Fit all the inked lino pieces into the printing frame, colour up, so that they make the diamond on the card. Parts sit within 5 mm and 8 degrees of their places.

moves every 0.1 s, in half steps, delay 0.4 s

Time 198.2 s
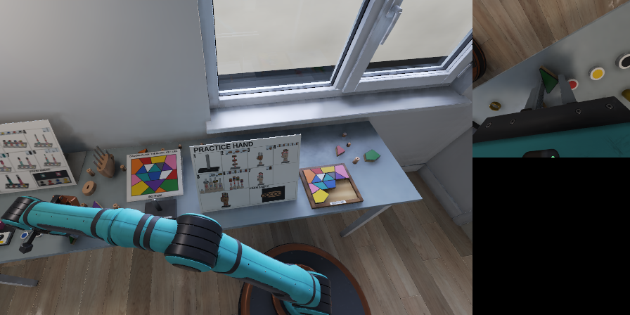C554 R341718313500600500401500511029

hold
R502496498
R502496498
hold
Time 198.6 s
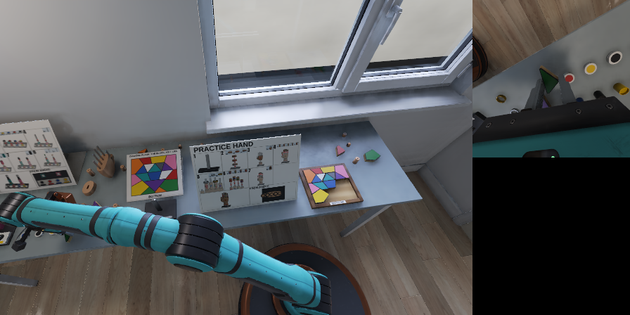C554 R341711313500600500401500511029

R506496499
R530488503
R561478507500502500500
R600462513500506500500
R629452518500508500500
R652446522500508500500
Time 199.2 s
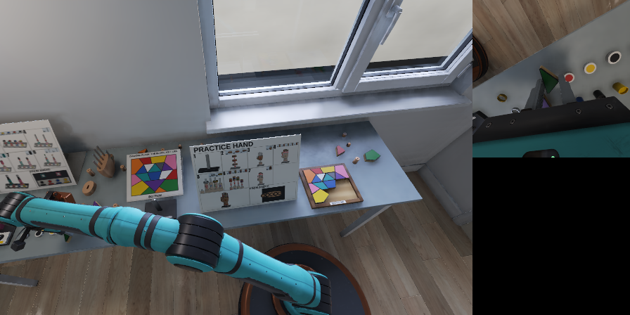C554 R341711313500600500401500511029

R667444524500508500500
R671442524500508500500
R674442523502510500500
R673442526502510500500
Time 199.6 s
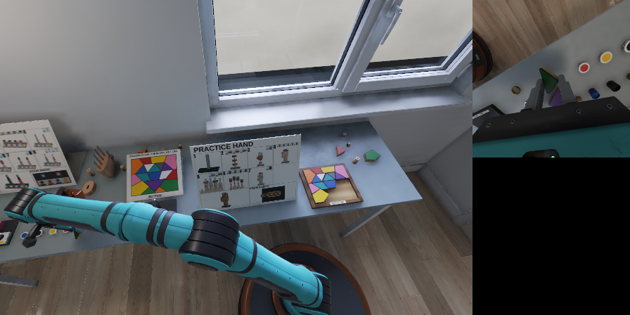C554 R355707315500600500401500513029

R673442525502512498500
R674446524500512498500
R675454523500512498500
R679472525500512498500
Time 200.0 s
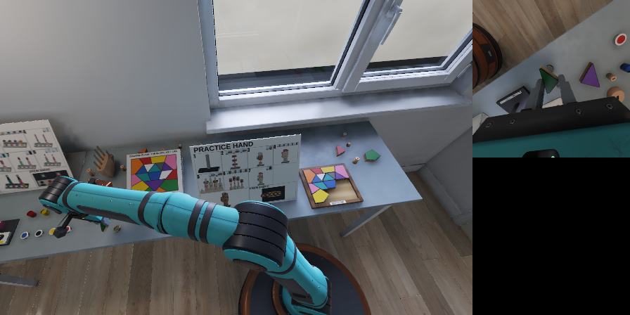C554 R383698319499600500402499518029

R680488526500512498500
R682502527499510498500
R681508526502510499500
R680510527502512499500
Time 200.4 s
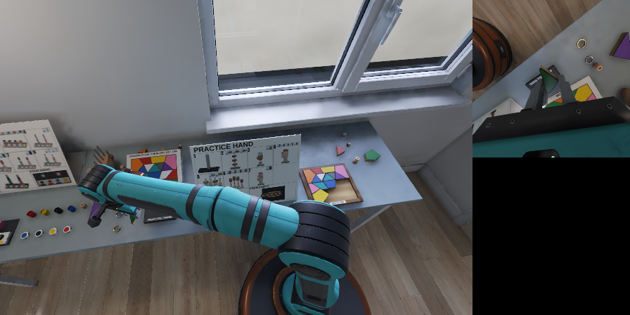C554 R412690323499600500403499525029

R681510525502512499500
R681510526501514497500
R681512527501514497500
R680512527501516497500
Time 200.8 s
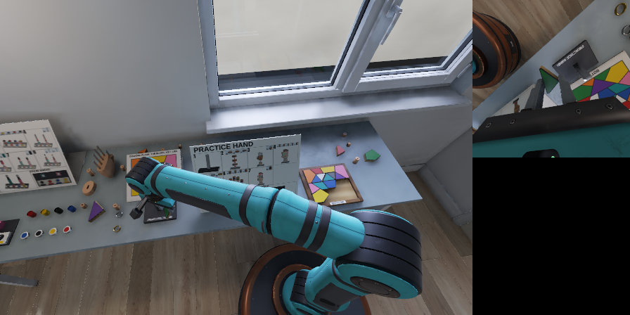C554 R442689328499600499405500531029

R680512527499518498500
R678510526501522497500
R678510526501526497500
R676512527501528497500
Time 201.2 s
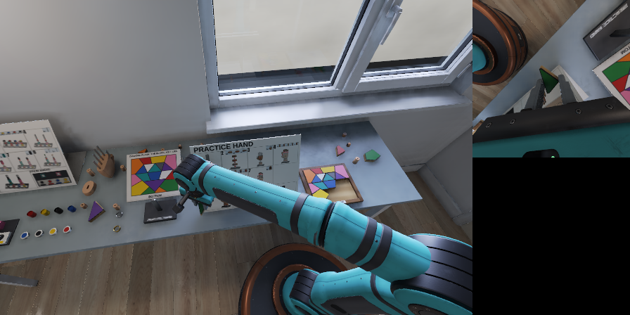C554 R472691332499600500408499538029

R675512525502530499500
R666516524502532499500
R658516523501534497500
R650518522502536496500
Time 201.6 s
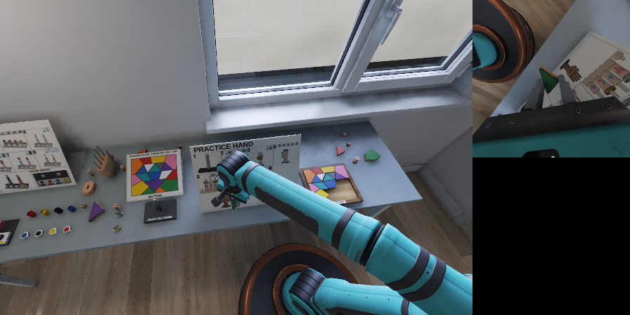C554 R506694337499600500414500551029

R643520521502538496500
R639520521502538496500
R638520521500540497500
R639520522500540497500
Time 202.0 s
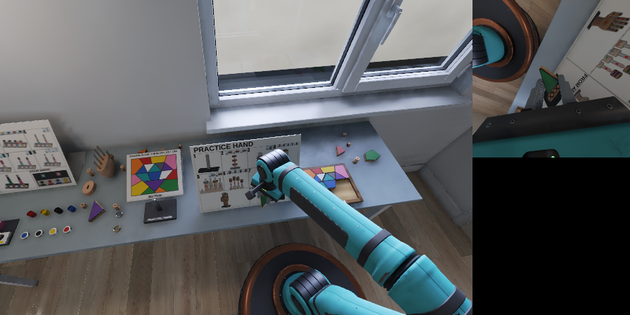C554 R530697341498600500423499564029

R640520521500540497500
R640520522502540497500
R640522522502542497500
R644524522500544496500
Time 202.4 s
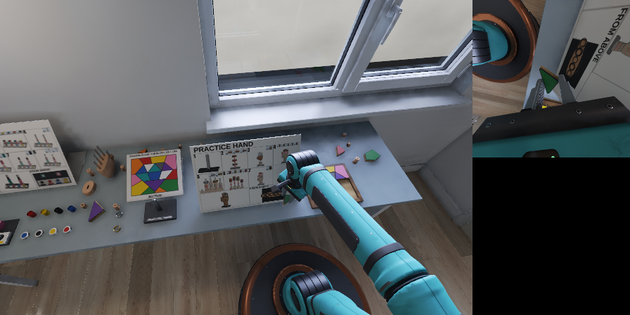C554 R554700344499600500439499579029

R637528521500542496500
R621528519499536497500
R595526516501526498500
R569522510500518498500
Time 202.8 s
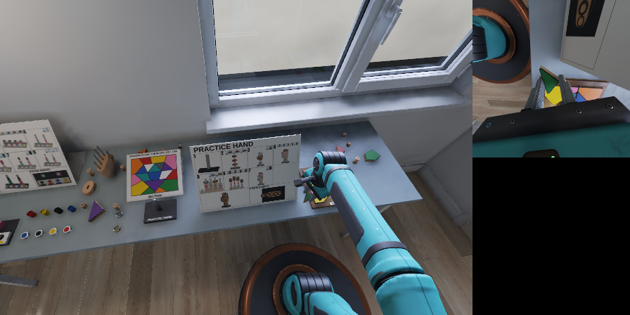C554 R580705348498600500463499593029

R544514507501512496500
R524506504
hold
hold
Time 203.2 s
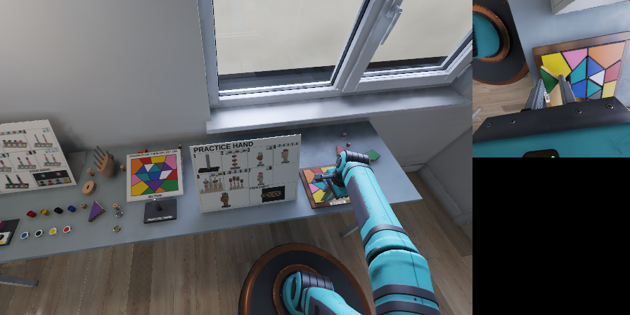C554 R599710351499600500482500598029

hold
hold
hold
hold
